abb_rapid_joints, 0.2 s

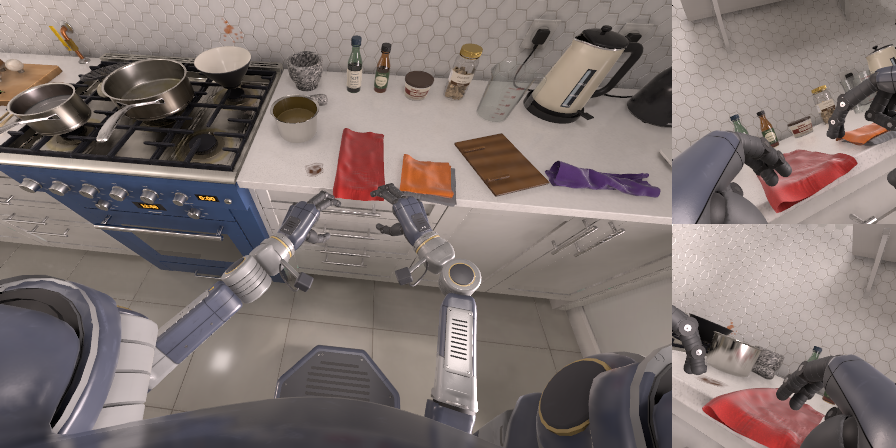R joints 39 -15 -32 108 71 -43 -63, 476 -62 461, 55 54 -63, 66 18 73, 68, tips 15 5 125, 24 88 125, 7 88 125, -10 40 66, -22 39 60. L joints 106 33 -139 116 -22 -11 60, 439 55 457, 54 -49 -69, -72 15 -67, 68, tips 15 -5 124, 24 -88 125, 7 -88 125, -10 -40 66, -21 -39 59. Torso joints 599. Base. Head 6 57. Camera 101 8 970, 54 5 -84, 10 -100 0
T_ROB_R: MoveAbsJ [38.8,-14.9,-31.6,108.4,70.5,-42.8,-62.7], vmax, fine, tool0;
T_ROB_R: g_MoveTo 67.9;
T_ROB_R: Set_thumb [14.6,5.5,124.6];
T_ROB_R: Set_index [24.2,88.4,125.2];
T_ROB_R: Set_middle [6.6,88.4,125.5];
T_ROB_R: Set_ring [-9.6,39.7,65.7];
T_ROB_R: Set_little [-21.6,38.7,59.8];
T_ROB_L: MoveAbsJ [106.4,32.9,-138.7,116.1,-22.1,-11.3,59.6], vmax, fine, tool0;
T_ROB_L: g_MoveTo 67.5;
T_ROB_L: Set_thumb [14.5,-5.5,124.4];
T_ROB_L: Set_index [24.0,-87.9,125.2];
T_ROB_L: Set_middle [6.6,-88.0,125.0];
T_ROB_L: Set_ring [-9.8,-40.1,66.2];
T_ROB_L: Set_little [-21.4,-38.7,59.4];
Set_torso [599.5];
Set_base [0.0,0.0,0.0];
Set_head [5.6,57.3];

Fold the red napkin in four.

T_ROB_R: MoveAbsJ [38.8,-17.1,-32.0,107.2,74.4,-39.7,-67.4], vmax, fine, tool0;
T_ROB_R: g_MoveTo 69.6;
T_ROB_R: Set_thumb [14.6,4.4,124.5];
T_ROB_R: Set_index [24.2,89.3,125.2];
T_ROB_R: Set_middle [6.6,89.3,125.5];
T_ROB_R: Set_ring [-9.7,39.9,66.2];
T_ROB_R: Set_little [-21.4,38.8,59.9];
T_ROB_L: MoveAbsJ [107.2,30.9,-140.7,113.1,-50.1,-10.9,86.4], vmax, fine, tool0;
T_ROB_L: g_MoveTo 69.7;
T_ROB_L: Set_thumb [14.5,-3.9,124.4];
T_ROB_L: Set_index [24.0,-88.9,125.2];
T_ROB_L: Set_middle [6.6,-88.1,125.0];
T_ROB_L: Set_ring [-9.9,-40.8,65.8];
T_ROB_L: Set_little [-20.9,-38.9,59.1];
Set_base [0.1,-0.1,0.0];
